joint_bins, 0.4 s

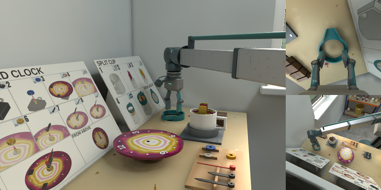R joints -43 91 298 276 0 -91 -112, 808 704 47, 0 0 -100, 42 91 0, 50. Torso joints 616. Camera -163 440 312, 90 38 -20, 39 -92 -1

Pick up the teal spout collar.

128 124 128 128 128 132 123 176 128
